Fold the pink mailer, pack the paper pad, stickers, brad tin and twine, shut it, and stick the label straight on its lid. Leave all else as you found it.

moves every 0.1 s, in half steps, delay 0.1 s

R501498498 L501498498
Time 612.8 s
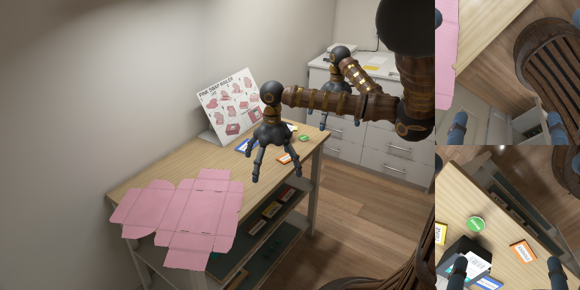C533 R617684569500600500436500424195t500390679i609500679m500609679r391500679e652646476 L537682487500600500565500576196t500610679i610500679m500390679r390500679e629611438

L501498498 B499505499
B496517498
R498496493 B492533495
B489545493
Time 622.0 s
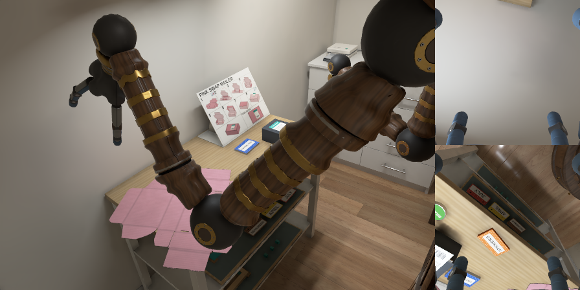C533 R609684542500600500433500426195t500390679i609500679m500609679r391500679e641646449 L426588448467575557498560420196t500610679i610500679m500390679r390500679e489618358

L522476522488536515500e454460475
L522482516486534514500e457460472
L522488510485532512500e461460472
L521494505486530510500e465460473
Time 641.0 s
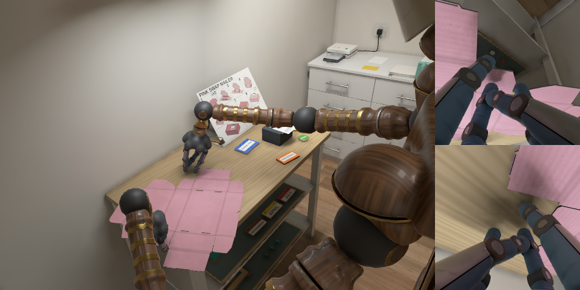C533 R453716542470595500437480425000t500527661i529507689m499536690r468503690e576659522 L428717432496595531433520429000t500474661i532495690m499465690r468496689e471679319

Rt500500499i505498501
Rt500501499i503498501 Lt500499499
Rt500502499i503497501 L500498500m500502499
Lt500499499
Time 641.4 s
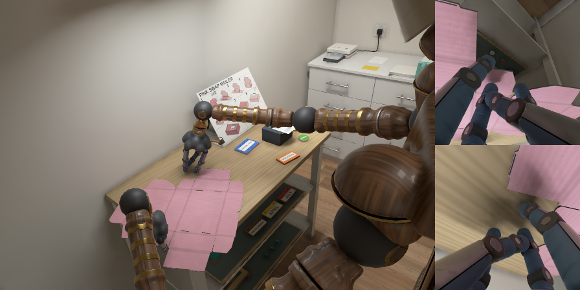C533 R453716542470595500437480425000t500526661i530507688m499535690r468503690e576659522 L428717432496595530433520429000t500473661i532495690m499465690r468496689e471679319

Ri504497501 Lt500498498m500501500
Lt500499499m500499500
Rt500501499i504496501 Lt500498498
R503504500i506496502 L504496502t500499499m500502500
R514502498 L514494506m500500501
R526500496 L523492511t500499499
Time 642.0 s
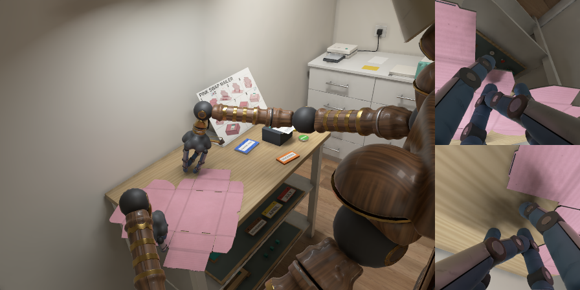C533 R453716542470595500437480425000t500527661i529506689m499535690r468503690e577659522 L428717432496595531433520429000t500472660i532495690m499463690r468496689e471679319

R537500496i508496502 L523494511m500504499
R544500498e536516519 L519496510m500505499
R552502499i508497502e544518522 L516498509m500506499e495496507
R561502499i509497502 L518498511
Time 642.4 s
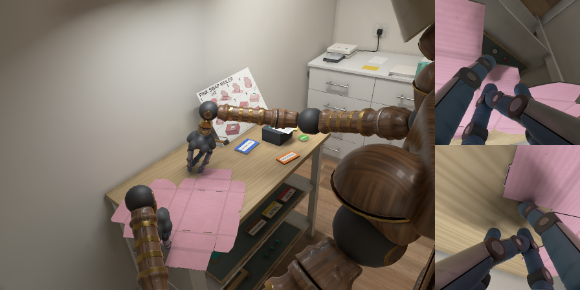C533 R460716541469595501436480425000t500527661i530505689m499535690r468503690e586663527 L432716435495595530433520429000t500473661i532495690m499463691r468496689e471679320

R570502497 L520498514m500505499
R575502497i509497502 L523498517t500499499
R577502496i509497502 L523498517
R577504493 L523500517m500503499
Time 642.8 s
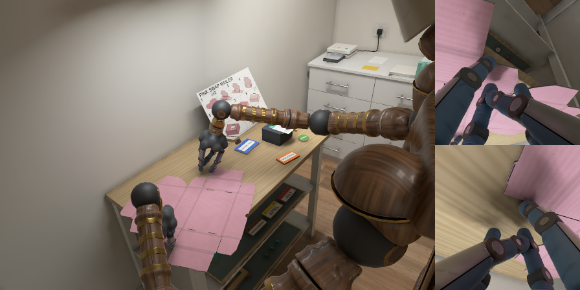C533 R474716540469595501436480425000t500527661i531505689m499535690r468503690e601671531 L436716438495595530433520429000t500473661i530496689m499464691r468496689e471680322

R576504491 L523500517t500499499i503498500m500503499
R575504494i509497502e559524509 L522500515i504498500
R574504493e558522507 L522500515
R576502491i510497502e558524505 L523500517
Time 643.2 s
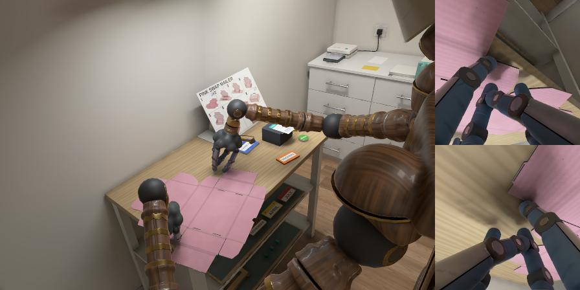C533 R490716539468595501436480426000t500527661i531505689m499535690r468503690e615677533 L440716441496595530433520429000t500473661i530495689m499465690r468496689e471681324

R576504489e558524502 L524500518i504499501
R574504490 L524498518
R570504488 L523500517
R567504488m500498499 L523500517
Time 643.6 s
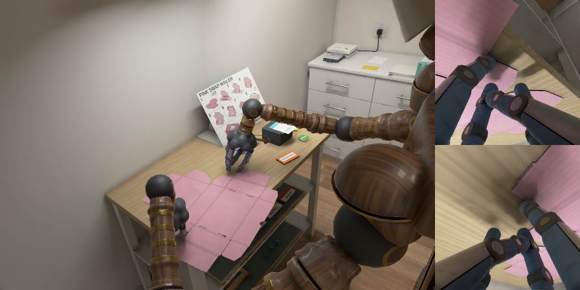C533 R505716537468595501436480426000t500527661i531506689m499535690r468503690e628682533 L445716445496595530433520429000t500473661i531495689m499465690r468496689e470681327

R564502488 L522500518
R562502488i510496502 L522500518i503498501
R556504488m500499500 L520500517
R547504487 L519500512i502498501
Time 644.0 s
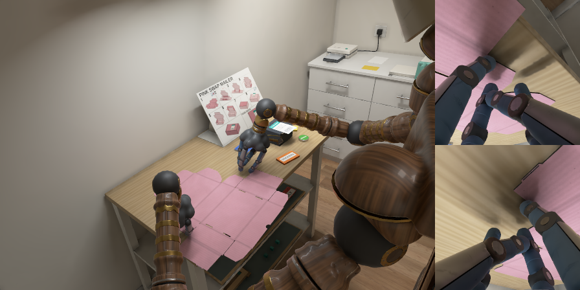C533 R518716534468595501436480426000t500527660i532505689m499535690r468503690e639687531 L449716448496595530433520429000t500473661i531495689m499465690r468496689e470682330

R539502489 L515502511i503499501
R529502493i511497502 L509502508i504499501
R517504495i510497502 L505500503
R509504498t500501499
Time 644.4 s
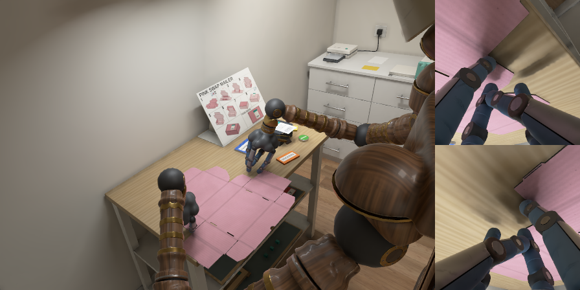C533 R525716533469595501436480426000t500527660i532505689m499536690r468503690e643689530 L452716450496595530433520429000t500473661i530495689m499465690r468496689e470682332

Rt500502499 Li505499501
Li506499501
R502498496t500501499 L496498498
R491470484499506499500t500502498e479482513 L475484487
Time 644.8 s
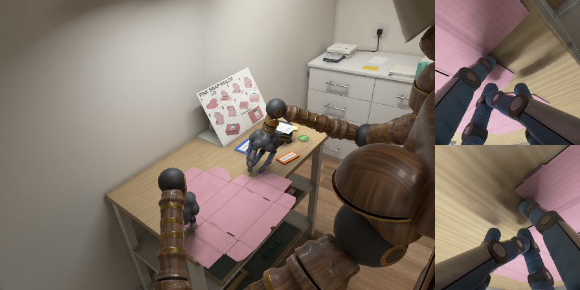C533 R525716533469595501436480426000t500528660i532505689m499536690r468503690e643689530 L452716451496595530433520429000t500473661i531495689m499465690r468496689e470682332

R480444469499512499500i509498502e459468520 L452468476501500499500
R483452457497522497500t500501499i498502500e459464520 L442462471504500496500i500501500
R489480448495530494500t500501499i492503499e468468518 L445466477509500492500i497501500
R492496449495534494500i491503498e471468518 L461478492512498487500
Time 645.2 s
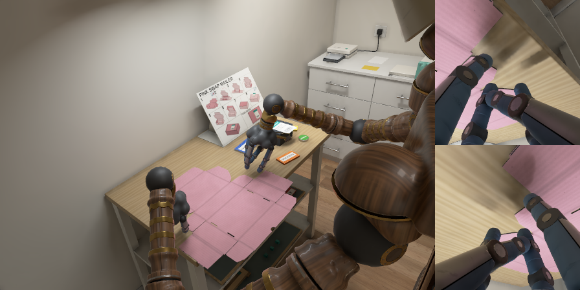C533 R522708526471596503427480435000t500528660i540503691m499536690r468503690e636682534 L442710446498595532433523429000t500473661i535494690m499465690r468496689e468678328

R493498450495534494500e472468517 L477492504515498481500
R494498452493534495500e468468515 L485500511517498480500i498500499
R494496452493534495500e467468514 L485500511517498480500
R494496449493534495500e463466512 L488502511517500480500
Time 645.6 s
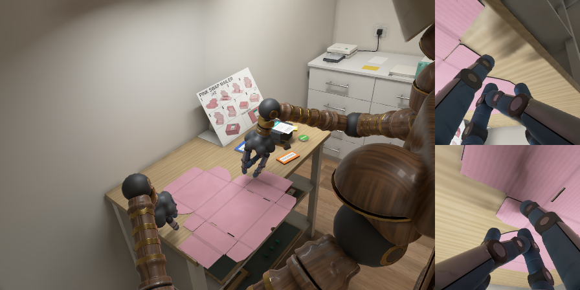C533 R520707515476597506412481457000t500528660i532505689m499536690r468503690e630675538 L437708448511590543439540432000t500473661i532494690m499465690r468496689e470681329

R494498449495534494500e460464512 L488502511518500481500
R493498450495534494500e457464509 L489502512520498480500
R493498450493534495500e457464506 L488502511518498478500
R491496451493534495500e457464506 L489502512517498480500
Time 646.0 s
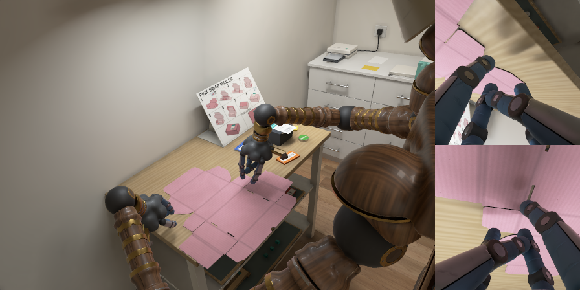C533 R518707504482598508403484482000t500528660i532505689m499536690r468503690e621667540 L434708451524580554447558438000t500473661i532494689m499465690r468496689e472685330

R493498450493534495500e456464505 L491502514517498480500
R494496452493534495500e456466502 L489502512518498478500
R494496452492534494500e455464500 L489504512518500478500
R493498453492534494500e452462497 L491502514517500480500
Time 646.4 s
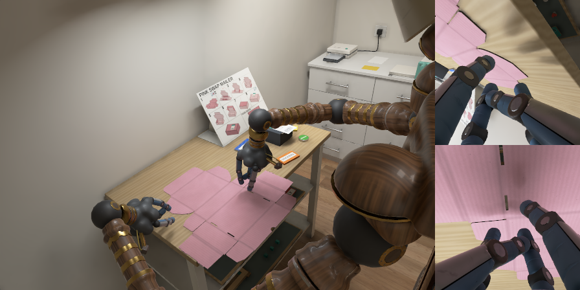C533 R517707493488599507401487509000t500528660i532505689m499536690r468503690e611659540 L432709454536567564458573446000t500473661i532494689m499465690r468496689e474689334

R491496451493534495500e453460496 L492502515517498480500
R493496453493534495500e454462493 L494502514517498480500
R493498453493534495500e458468492 L494502514517498480500
R493498453493534495500e460482488 L492502515517498480500
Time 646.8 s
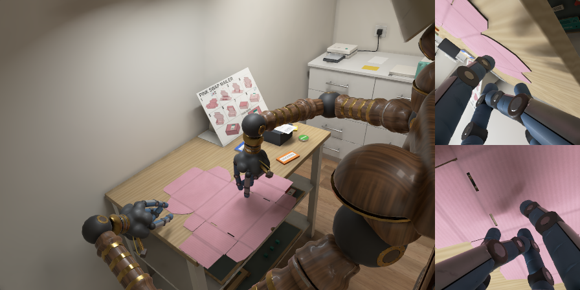C533 R515706482494600505407493535000t500528660i532505689m499536690r468503690e601651539 L430709457546552572471585456000t500473661i532494689m499465690r468496689e475691339

R493496453493534495500e458480486 L493502517520498480500
R494498452493534495500e461480487 L495504515518498478500
R494504452493532495500e463492482 L495502515517498480500
R496528445495524497500e466518477 L495502515517498480500
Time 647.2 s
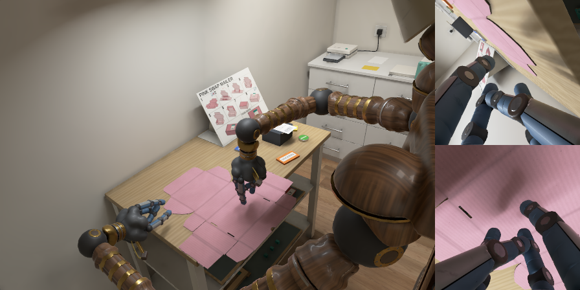C533 R513706471499600502419498558000t500528660i532505689m499536690r468503690e592647536 L428709461552534578486594468000t500473661i532494689m499465690r468496689e476693345

R499552445496516498500 L496502517515498481500m500502499
R503554465 L498500510511498488500
R503542489500502500500 L501498504m500501500
R503522500 Lm500501500
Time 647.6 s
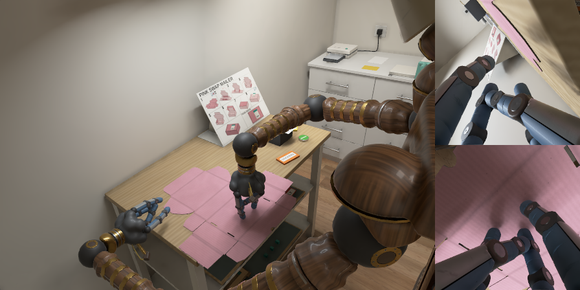C533 R512716462501600500425501566000t500528660i532505689m499536690r468503690e589654532 L426710463554520581498597477000t500473661i532494689m499465690r468496689e476694349

Rm500498500
Rm500497500
hold
R506512500500500500500t500501499i500499500m500495499 Lt500499499m500502500
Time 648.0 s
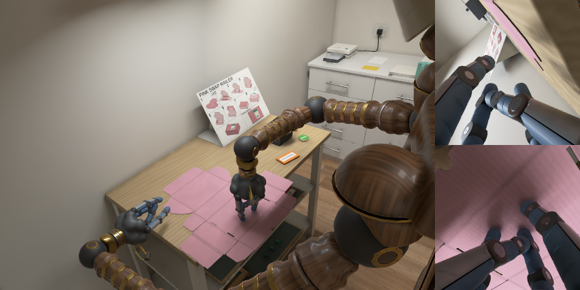C533 R512717462499600501425499566000t500527661i532506689m499535690r468504690e589654532 L427710463554520582498597477000t500473661i532494689m499464690r468496689e476694349

R507512499505500506500t500501499
R510514496511498512500t500500499
R509516495515498516500 Lm500504499
R509516495516500518500m500495498e501498501
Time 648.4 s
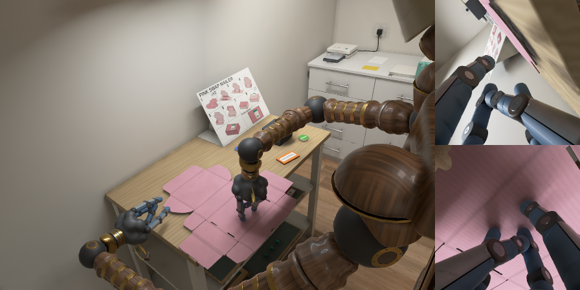C533 R512717462492599507425489566000t500527661i532505689m499535690r468503690e589653533 L427710463554520582498597477000t500473661i532494689m499464691r468496689e476694349

R509518495516500518500m500495498e500500500 Lm500504499
R509518495516500518500m500494498r500500499e497498500
R507518496515500516500t500501499m500496499e496502498
R507518499515498516500m500497500r500501499
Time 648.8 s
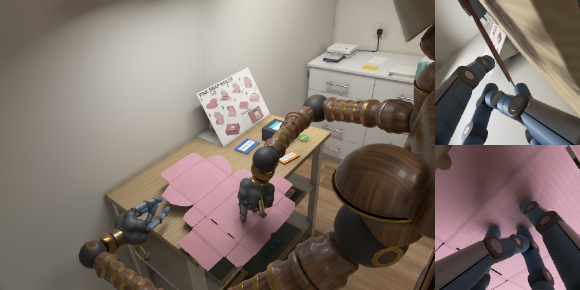C533 R513718461478595520429470564000t500527660i532505689m499534689r468503690e588652532 L427710463554520581498597477000t500473661i532494689m499465690r468496689e476694349

R507518499515498516500m500497500r502501499
R507518499516500518500t500502499m500496499
R504518499516500518500t500502499m500493499
R503518500516500515500t500501499
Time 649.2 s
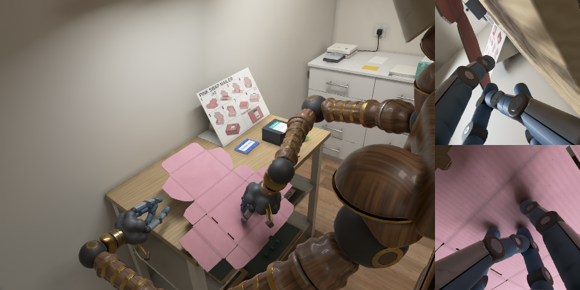C533 R514720460464588531434452558000t500527661i532505689m499534690r467503689e586653531 L427709463554520582498597477000t500473661i532494689m499465690r468496689e476694349

R501514501508500509500m500492498
Rt500499500i500500501e500498500
Rt500501499r502501500 Lm500502499
R498510504500500497500t500501499
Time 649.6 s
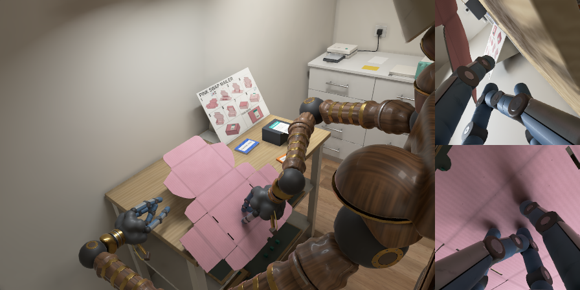C533 R514720460458583536438445556000t500526661i531505690m499534690r468503689e584653530 L427709464554520582498597477000t500473661i532494689m499465690r468496689e476694349

Ri499500500m500492498r502501500 Lm500502500
Ri497500499r503501500 L505498503500502500500m500502500
Ri497500499r502501500 L519498521500504497500
Ri496500499m501492498r501501500 L533496540499504493500
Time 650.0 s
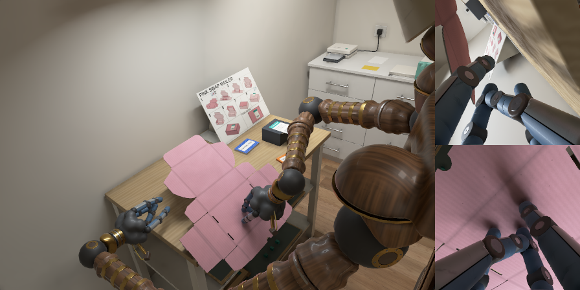C533 R514720460459583537438445555000t500526661i530505690m499533690r469503689e584653529 L427709464555520581498597477000t500473661i532494689m499464690r468496689e476694351

Ri501500500r500501500 L540496548499506493500e501498526
Ri504500501 L541496546499506493500e500496527
Ri510500502 L540496545499506493500e503498530
Rt500500499i506500501r499501501 L541496546500506492500e504500531
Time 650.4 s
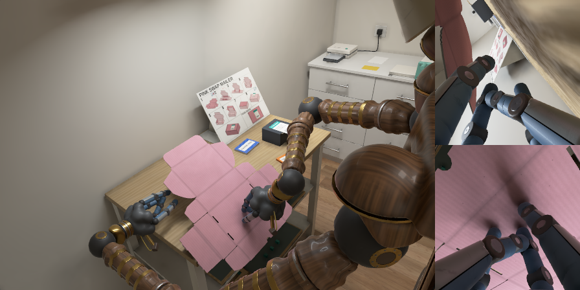C533 R514720460459583537438445555000t500526661i528505689m499533690r469503689e583652529 L436709474560517578502597477000t500473661i532494689m499464690r468496689e477694356

Ri504500500m500492497 L541496546500504492500
Ri506500501 L537498545499504493500
Rt500501498i508500501m500491497r497501501 L524498527
Rt500501499m500490497r494501501 L511498509500502497500
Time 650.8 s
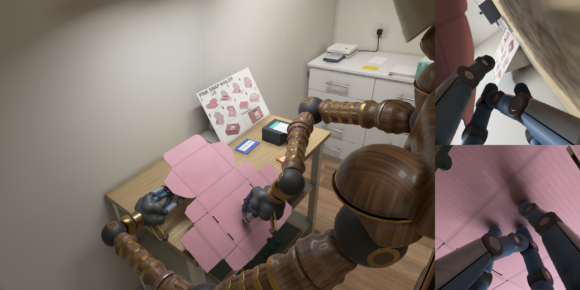C533 R514721460459583537438445555000t500525661i529505689m499531688r470503690e583653529 L444708484563514576507597476000t500473661i532494689m499464690r468496689e478695362

Rt500502499m500491498r495501501
Rt500501499i505500501r496501501
R500508506i504500501m501491497r495501501
Ri503499501m501492497
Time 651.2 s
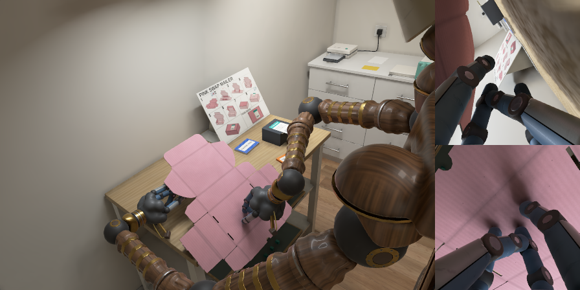C533 R514721460459583537438445555000t500525661i532505689m499530688r470504690e584653529 L444708484564514576508597476000t500473661i532494689m499464690r468496689e478695362

Rt500501499i503500501m501493497r495501500
Rt500501499r494501500
Rt500500499i503500501m500494498
Rt500501499
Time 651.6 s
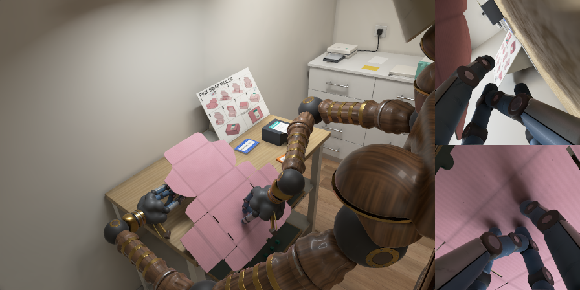C533 R514721460459584537438445556000t500525661i532505689m499529687r469504689e584653529 L444708484564514576508597476000t500473661i532494689m499464690r468496689e478695362

Rt500500499m500494498r497500500
Rt500501499i504499501m500493498r498500500
R498506507495500494500m500492498
R497502508489500485500m500491497r497500501
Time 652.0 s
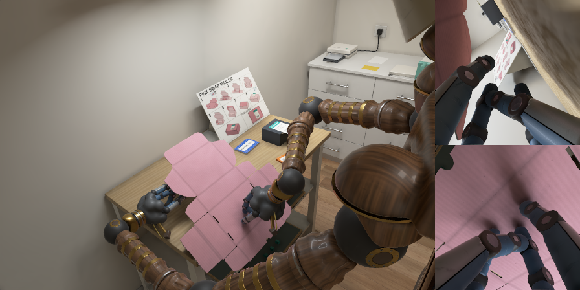C533 R514721460460585535437447556000t500524661i531505689m499528687r468504689e585653530 L444708484564514576508597476000t500473661i532494689m499464690r468496689e478695362

R495500510484500479500m500490497r499500500
R495500510480500478500t500501499m500489496
R494500511480500478500t500500499m500489496r497500501 L501500501
R491500511481500476500t500501499i503499501m500491497r499500501e509496508 L500500503m500503499
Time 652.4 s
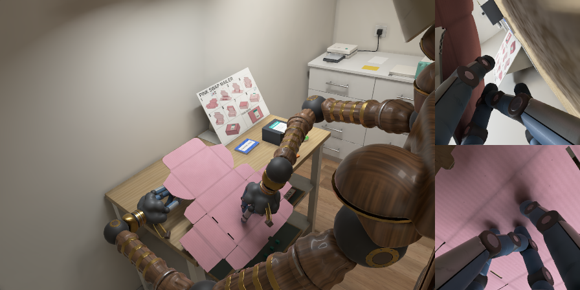C533 R514719461472593524430464562000t500524661i532505689m499527687r467503689e588653532 L444708484564514576508597476000t500473661i532494689m499464690r468496689e478694362

R489500512481500476500t500500499m500492497 L497498505m500504499
R488502516480500478500t500501499m500492497r499501501 L494498508
R483504520480500478500t500501499i503502501m500492497r498501501 L491498511m500504499
R480506523481500479500t500502498r500501500 L489498512
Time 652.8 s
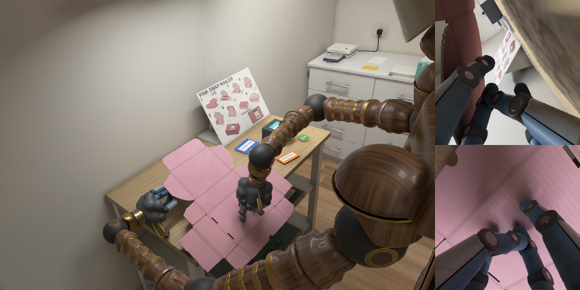C533 R512718462488599510426484565000t500522661i533503690m499524685r467502690e589652533 L442708485564513576508597476000t500473661i532494689m499465690r468496689e477693364

R476510527484500482500t500501498i502503501m500493498r500502500 L486498515m500505499
R471514531487502485500i502504501m501492499r500503500 L485498516t500500499
R473520530489502488500t500501498i504506501m500502502r500505500e493502495 L485500516m501505499
R474524528492500491500t500502497i500507500m500502502 L486500515t500501500m501506499
